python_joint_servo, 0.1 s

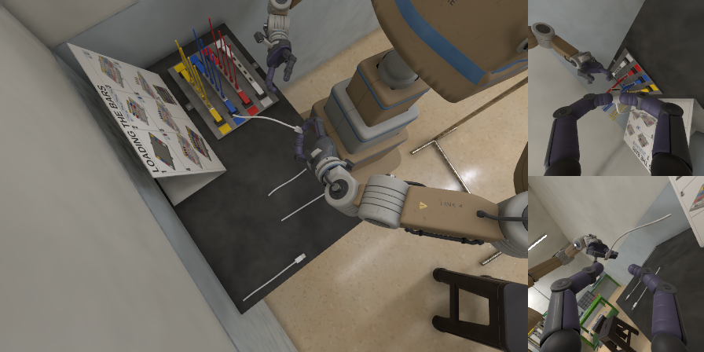R joints 7 17 -15 81 -50 31 150, 404 -58 173, 41 88 23, 62 -9 -78, 36, tips 0 -27 146, 0 26 147. L joints 86 42 -104 88 -29 38 24, 424 102 205, -8 -84 -53, 56 40 -72, 8, tips 0 13 130, 0 -12 131. Torso joints 534. Base. Camera 629 321 860, -11 -22 -97, -91 42 0
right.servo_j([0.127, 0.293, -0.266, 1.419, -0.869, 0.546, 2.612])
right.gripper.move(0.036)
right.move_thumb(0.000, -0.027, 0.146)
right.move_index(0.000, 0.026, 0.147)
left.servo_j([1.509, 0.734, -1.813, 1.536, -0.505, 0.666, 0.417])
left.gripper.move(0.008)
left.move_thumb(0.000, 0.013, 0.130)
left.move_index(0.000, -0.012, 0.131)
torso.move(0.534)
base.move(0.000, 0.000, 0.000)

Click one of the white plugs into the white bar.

right.servo_j([0.255, 0.211, -0.385, 1.203, -0.932, 0.743, 2.573])
right.gripper.move(0.037)
left.servo_j([1.458, 0.656, -1.785, 1.470, -0.460, 0.801, 0.366])
left.gripper.move(0.000)
left.move_thumb(0.000, 0.003, 0.124)
left.move_index(0.000, 0.004, 0.121)
